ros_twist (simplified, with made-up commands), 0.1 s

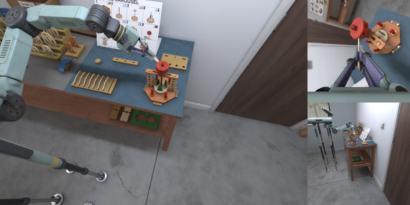R 603 -489 1057, 17 -74 -65, -46 53 -72, 2. Base. Camera 89 -627 1541, 50 12 -86, 24 -97 0

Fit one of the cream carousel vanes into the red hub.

twist: {linear: {x: -0.011, y: -0.010, z: 0.000}, angular: {x: -0.09, y: 0.01, z: 0.00}}
gripper: {position: 0.000}
cmd_vel: {linear: {x: 0.000, y: 0.000}, angular: {z: 0.00}}
